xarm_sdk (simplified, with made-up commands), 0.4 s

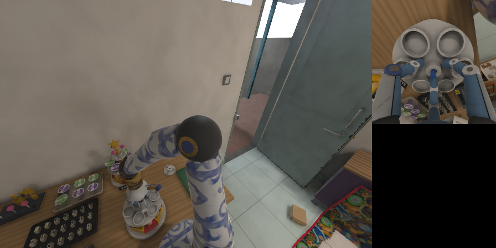R 369 144 138, -1 2 -100, -55 84 3, 41, tips 0 -31 147, 23 13 146, -24 13 146. Base. Camera 17 107 769, 73 -42 -55, -50 -87 0
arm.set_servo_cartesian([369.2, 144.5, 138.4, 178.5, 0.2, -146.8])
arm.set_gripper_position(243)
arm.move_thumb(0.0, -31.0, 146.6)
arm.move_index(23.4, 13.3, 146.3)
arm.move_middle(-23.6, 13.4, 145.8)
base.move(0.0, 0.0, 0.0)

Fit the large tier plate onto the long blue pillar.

arm.set_servo_cartesian([368.7, 143.7, 137.2, 178.4, 0.2, -146.8])
arm.set_gripper_position(266)
arm.move_thumb(0.0, -30.3, 146.8)
arm.move_index(26.9, 16.0, 147.4)
arm.move_middle(-26.5, 16.1, 147.1)
base.move(0.0, -0.1, 0.0)
